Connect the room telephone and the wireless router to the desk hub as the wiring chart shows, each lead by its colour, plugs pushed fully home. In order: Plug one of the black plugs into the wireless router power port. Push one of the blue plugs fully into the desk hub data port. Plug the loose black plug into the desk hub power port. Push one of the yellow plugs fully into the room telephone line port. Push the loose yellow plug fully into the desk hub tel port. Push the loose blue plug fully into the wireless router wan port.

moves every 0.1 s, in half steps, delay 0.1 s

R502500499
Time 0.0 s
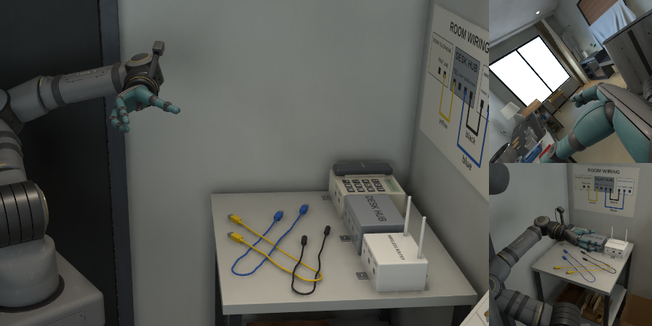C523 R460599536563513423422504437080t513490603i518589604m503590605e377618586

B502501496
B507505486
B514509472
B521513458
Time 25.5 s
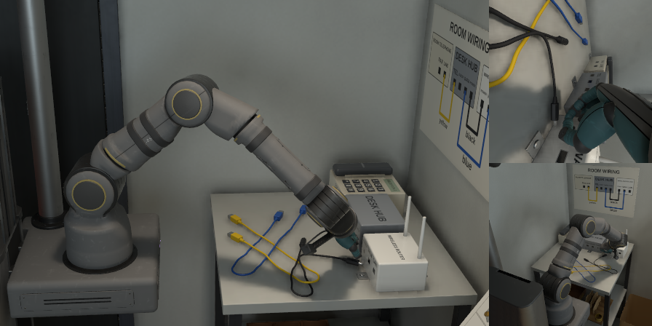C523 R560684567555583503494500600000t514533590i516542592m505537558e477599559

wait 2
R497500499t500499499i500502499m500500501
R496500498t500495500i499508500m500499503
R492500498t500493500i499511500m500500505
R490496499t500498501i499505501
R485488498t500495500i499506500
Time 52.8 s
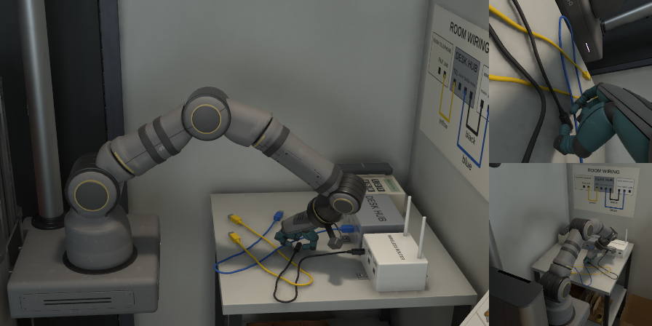C523 R531690584512591540404500529010t515523590i515556591m505536562e483608564

Ri500496500
Ri501496500
Rt500501500i501496500
Rt500498500i501495500
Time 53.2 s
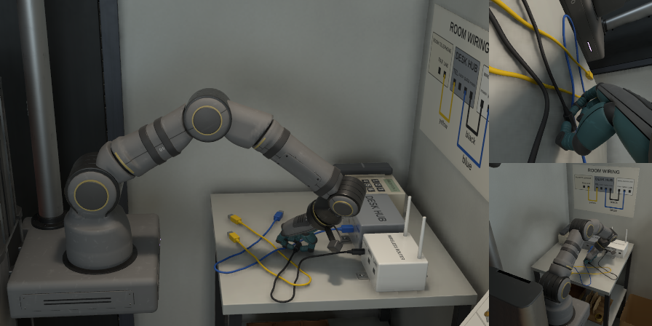C523 R531691584512591540404500529003t515527590i515551591m505536562e484608564

Rt500500499i500498499
Rt500504498i500495498m500500498
Rt501508497i501493497m500500497
Rt501505498i501496498
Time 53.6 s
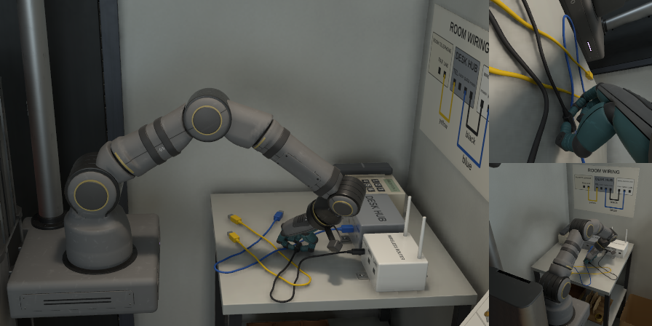C523 R531691584512591540404500529003t515527590i515549591m505536562e484608564

Rt500503499i500498499m500500497
Rm500500497
hold
Rm500500498
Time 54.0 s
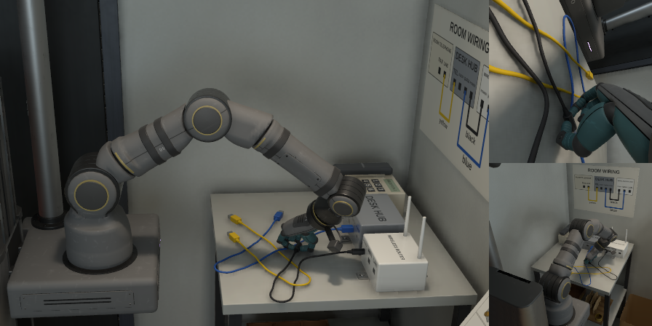C523 R531691584512591540404500529002t514528590i515549591m506536558e484608564

Rm500501498
R502498499
R504484500
R507468500500502500500
R510462501502518503500
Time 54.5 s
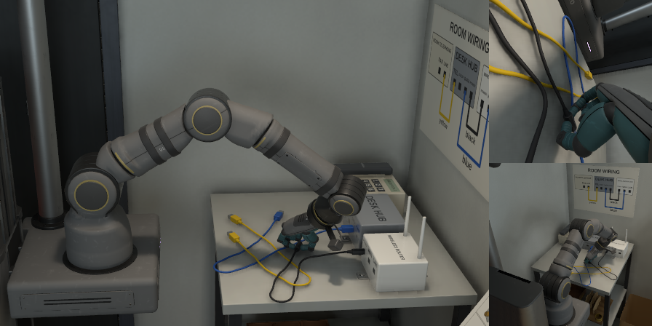C523 R531690584512591540404500529003t514528590i515549591m506537555e484608564

R513466501506536506500
R515476502508550509500
R519480504508556509500
R521482503508556509500
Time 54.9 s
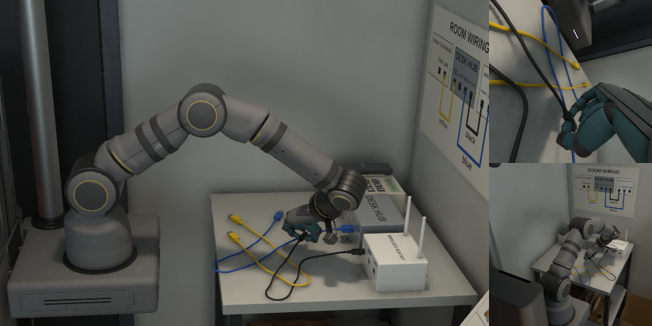C523 R534684584517590540413495549003t514528590i515549591m506537555e482605563

R522484505508556509500
R524484504510556508500
R524486504511556510500
R525484506509556511500
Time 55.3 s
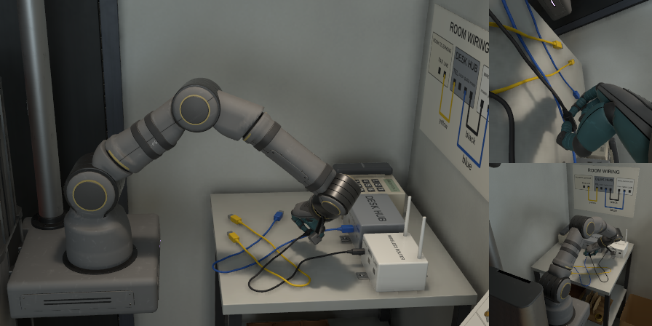C523 R538681585526589537435488575003t514528590i515549591m506537555e479602561

R525486506509556511500
R527486504508556509500
R527490504508556509500
R528494503507548507500
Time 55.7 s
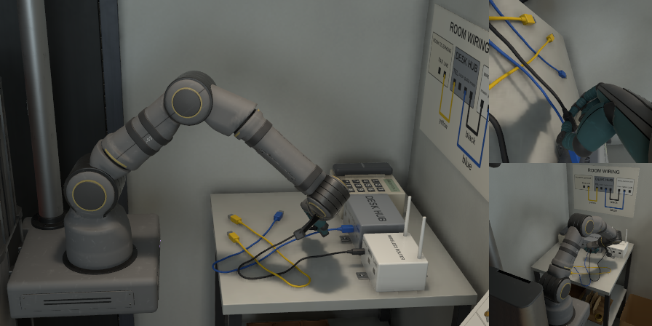C523 R543679586532589532466480592003t514528590i515549591m506537555e476598560

R529500505506536506500
R524504504504520502500
R519504504
hold
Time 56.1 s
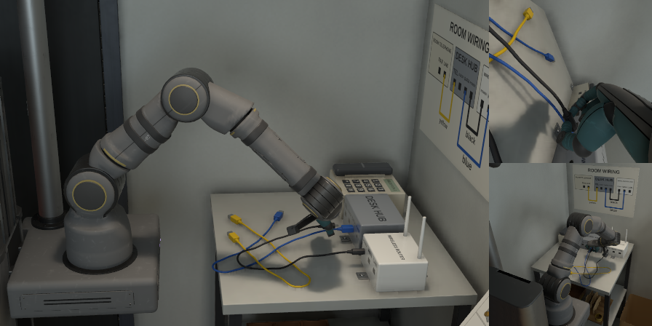C523 R548679587535589527486476596003t514528590i515549591m506537555e475597560

R506500501
R502500499500500500500
hold
R499500498
R501500497
R509508492500502500500
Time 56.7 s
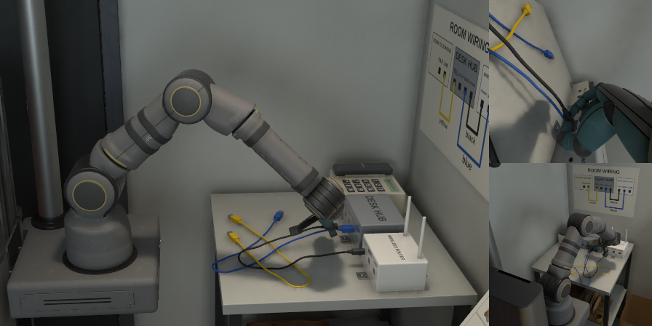C523 R548679587535589527486476596003t514528590i515549591m506537555e476598560

R521516484
R528522477501504502500
R530520476
R524514485
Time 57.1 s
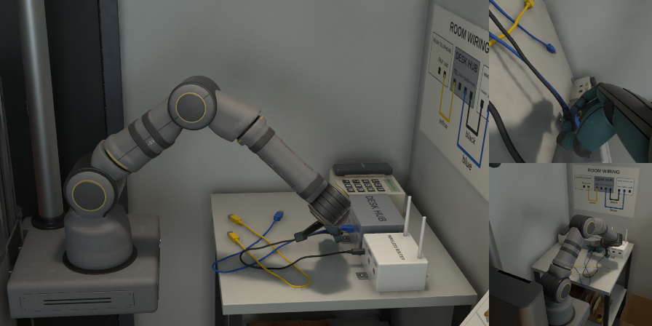C523 R552682584535590527488476596003t514528590i515549591m506537555e478600560

R518508495
R514502500
R514498500
R514498500
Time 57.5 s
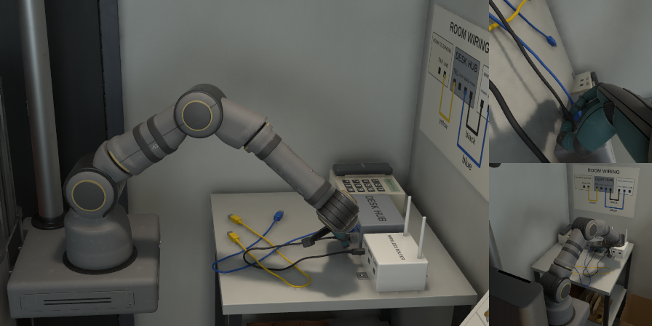C523 R556684583535590527488476596003t514528590i515549591m506537555e481604559

R513500501
R508500502
hold
R502498499t501503499i501496499
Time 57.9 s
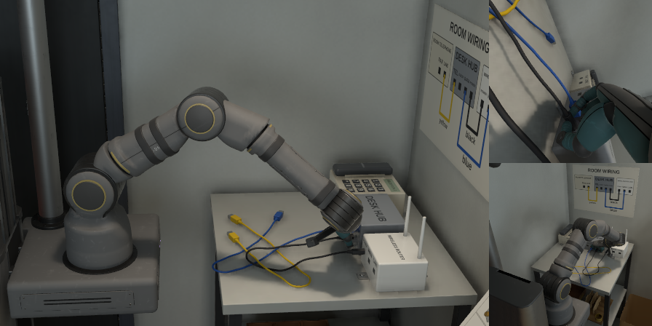C523 R557684583535590527488475596003t514528590i515549591m506537555e482605559

Rt501504499
Ri501495498m500500499
Rt501505498m500500498
Rt501508496i501493496
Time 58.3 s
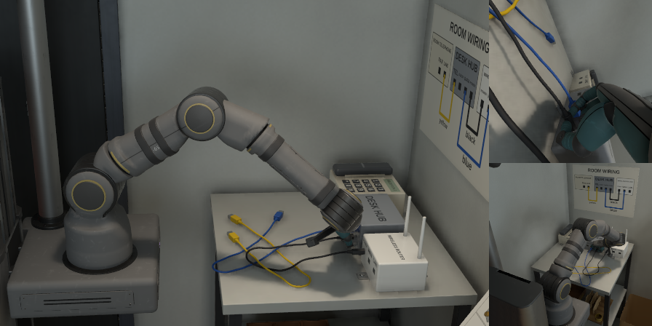C523 R557684583535589527488476596003t515528590i516549591m506537555e482605559

R504500500t501514493i502487493
Rt502518489i503483488
R507500500i503483488
R507498500t502518490i503482488
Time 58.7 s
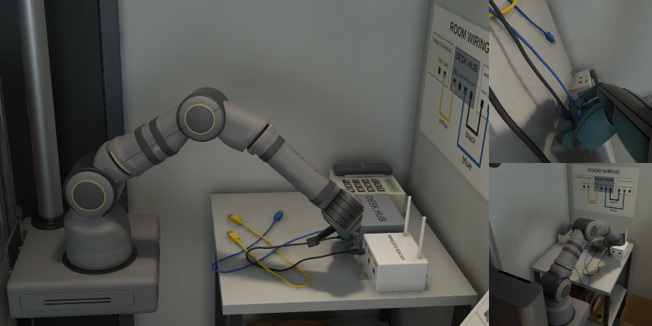C523 R557684583535590527488476596001t515529589i516548591m506537553e482606559

R509498499m500501499
R509498499
hold
hold
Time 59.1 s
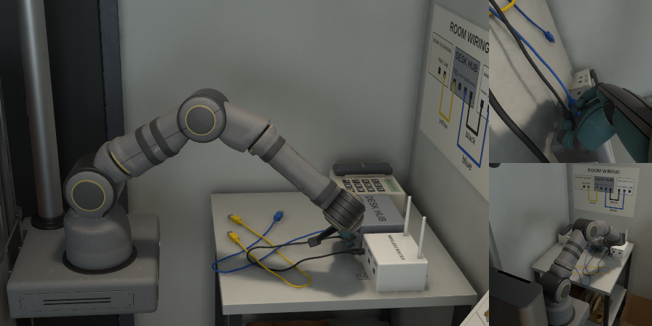C523 R558684584535590527488476596001t515529589i516548592m506538553e483606559

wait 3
R508500497
R511500498
R513500499
R515498498
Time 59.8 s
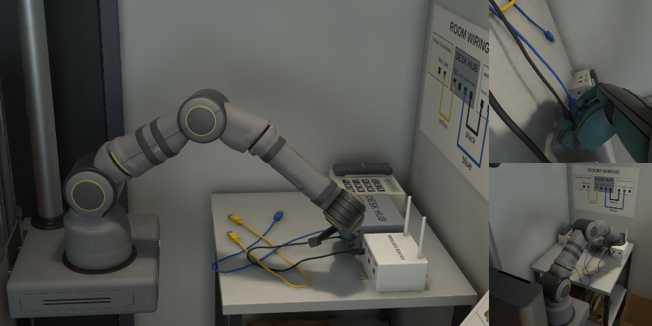C523 R558684584535590527488475596001t515530589i515548592m506538553e483607559

R518498498
R519498497
hold
R515500498
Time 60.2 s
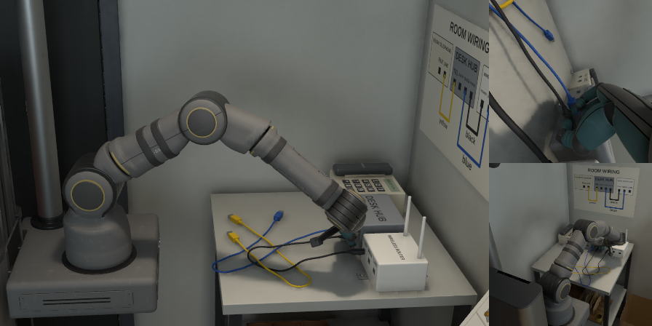C523 R559684584535589527488475596001t516530589i515549592m506538553e483608559

hold
hold
R507500496
R502500496t501513493i503486491
R498498497t500505498i501495498
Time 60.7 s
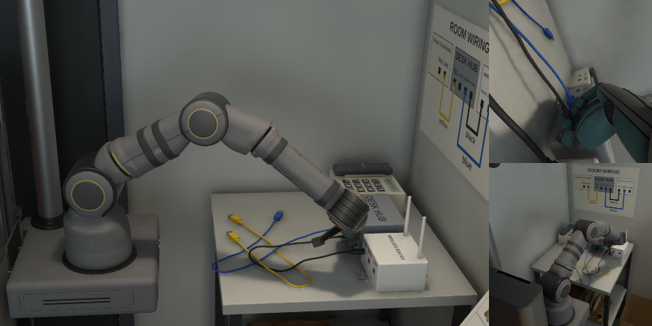C523 R560684584535589527488475596001t516530589i515549592m506538553e483608559

R496498498t500499500i501500500
Rt500498500i500501500
Rt500498500i499501500
Rt500498499i499502499
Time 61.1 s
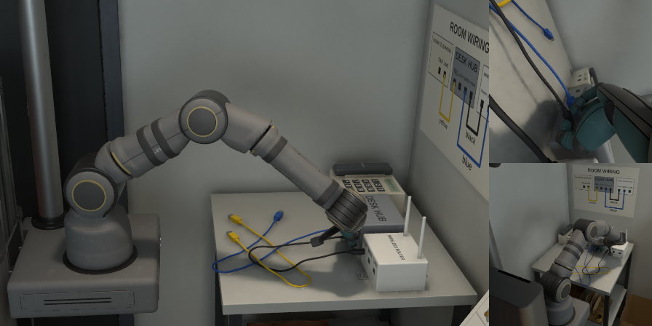C523 R559684584535589527488476596004t516527590i515551592m506538553e483607559

Rt500498500
Rt500499500
R500500500t500501500i500501500
Ri500501500
R498496501t500498500i500504500
R488482500t499495501i499508500m500499504
R474466500497496499500m500500505
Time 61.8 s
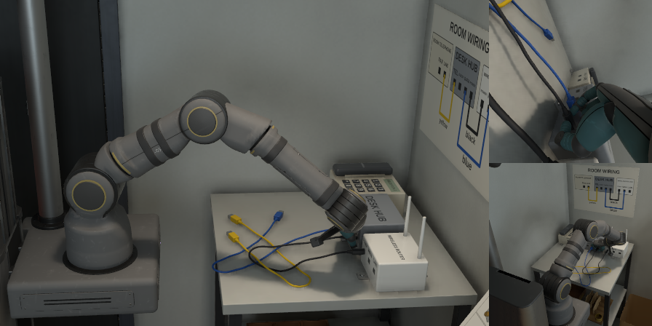C523 R559683584535589527488475596009t516525589i515555591m506538553e482606559

R458466501498478497500t499497501i500504500m500500505
R446474501497456495500i500499500m500500505
R443488503496440493500m500499504
R443496503495434492500m500499504
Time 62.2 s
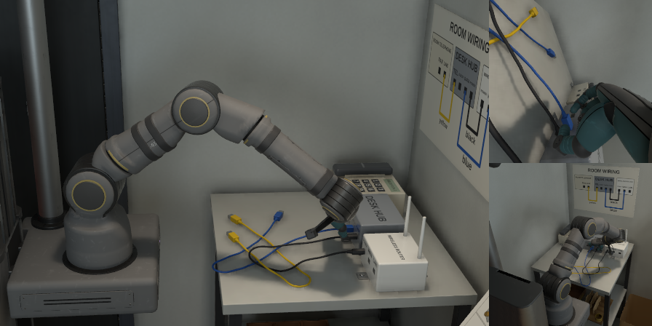C523 R552678584533589531472477593013t515522590i514558592m506537559e480603559

R439500505495432492500
R433500507495432492500
R423498509496432493500
R415498509496432493500e488482510
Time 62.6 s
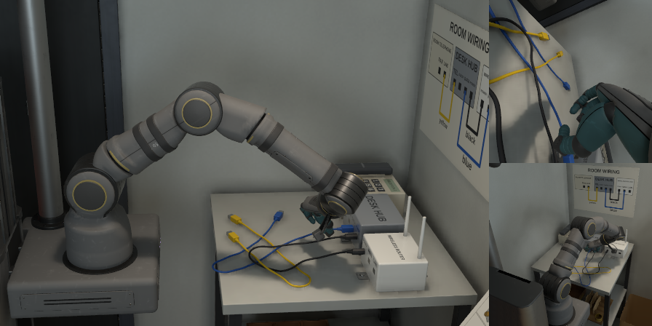C523 R538678586522589541432484572012t515522590i514557592m506536562e480603561

R415498509496432493500
R420500508495432492500
R424500510495434492500
R425500512495434492500
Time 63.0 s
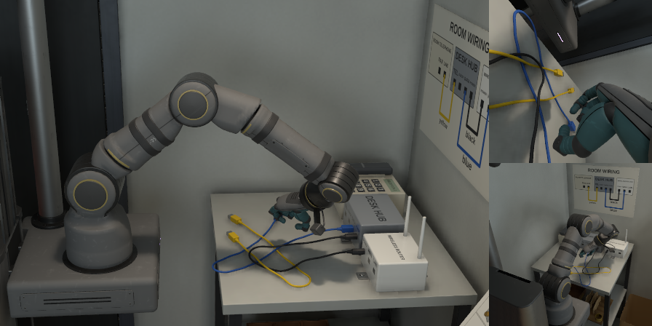C523 R523678588509589544408490538012t515522590i514557592m506536562e477599564

R425502509495434492500
R425502509495432492500
R428504510495432492500
R431504511495434492500
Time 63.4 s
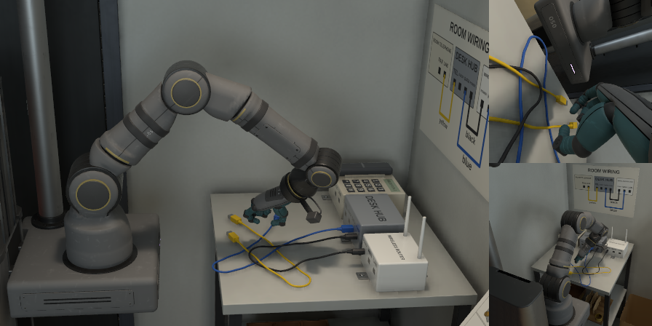C523 R510678589496590542400496498012t515522590i514557592m506536562e472594568

R439506508496438493500
R445506507494446494500e468484539
R461506506495460496500e473490543
R474502504498474497500e478494540
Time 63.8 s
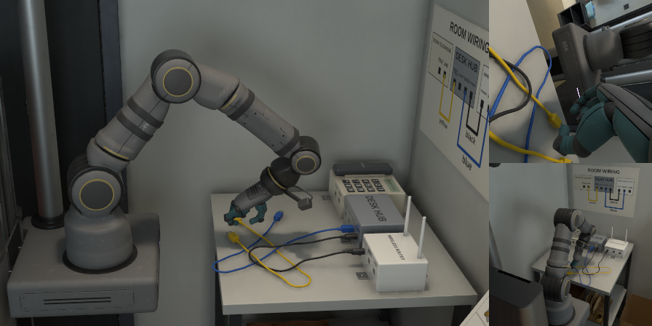C523 R500680591487592537405499468012t515522590i514557592m506536562e468592572

hold
R496500498500494500500
hold
hold
